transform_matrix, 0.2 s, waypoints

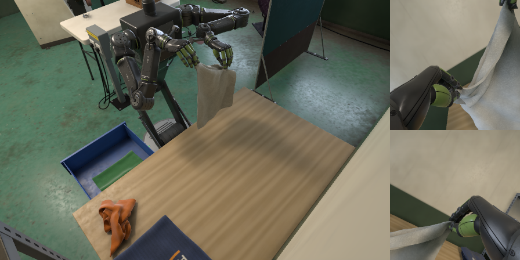R 465 -101 1267, 72 14 -68, 69 -1 73, 0, tips 15 40 125, 22 53 127, 5 52 126, -13 47 122, -28 49 109. L 463 99 1146, 58 -14 -80, -81 0 -58, 0, tips 15 -44 123, 26 -54 126, 5 -45 123, -12 -47 122, -28 -49 109. Base. Camera 1123 -691 1849, -50 43 -76, 69 72 -5
right matrix: -0.095 0.688 0.719 0.465 0.990 -0.010 0.141 -0.101 0.104 0.726 -0.680 1.267; gripper: 0.000; thumb: 0.015 0.040 0.125; index: 0.022 0.053 0.127; middle: 0.005 0.052 0.126; ring: -0.013 0.047 0.122; little: -0.028 0.049 0.109
left matrix: -0.085 -0.812 0.578 0.463 -0.990 0.004 -0.140 0.099 0.112 -0.584 -0.804 1.146; gripper: 0.000; thumb: 0.015 -0.044 0.123; index: 0.026 -0.054 0.126; middle: 0.005 -0.045 0.123; ring: -0.012 -0.047 0.122; little: -0.028 -0.049 0.109
base: 0.000 0.000 0.000

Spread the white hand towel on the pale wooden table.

right matrix: -0.096 0.688 0.720 0.465 0.990 -0.010 0.141 -0.101 0.105 0.726 -0.680 1.267; thumb: 0.019 0.075 0.106; index: 0.019 0.030 0.116; middle: 0.005 0.042 0.120
left matrix: -0.085 -0.812 0.577 0.463 -0.990 0.004 -0.140 0.099 0.112 -0.584 -0.804 1.146; thumb: 0.019 -0.071 0.107; index: 0.019 -0.036 0.117; middle: 0.005 -0.040 0.120; ring: -0.012 -0.048 0.122
